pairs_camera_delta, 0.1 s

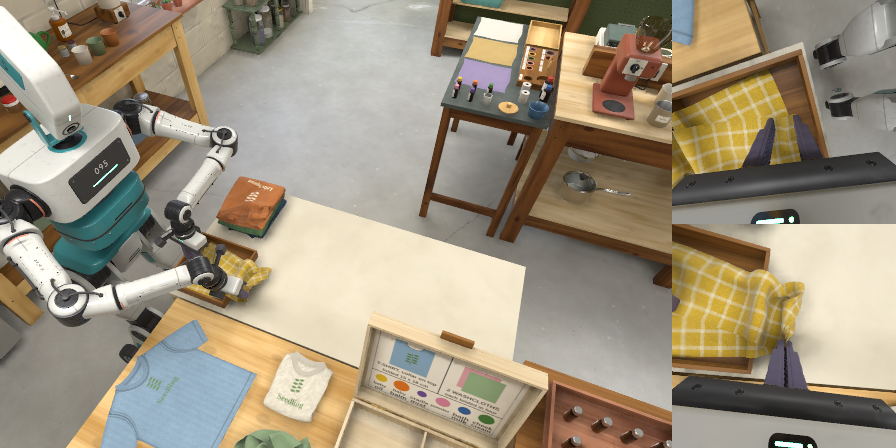R -296 226 1347, 25 39 89, 92 20 -34, 2. L -476 140 1447, -2 68 73, -86 -39 34, 33. Base. Camera 2018, 0 -64 -76

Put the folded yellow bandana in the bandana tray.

R: position x=+0 y=+0 z=+0 grip=+1 | L: position x=+2 y=+2 z=-1 rotation rx=-0.1 ry=+0.1 rz=+0.0 grip=-3
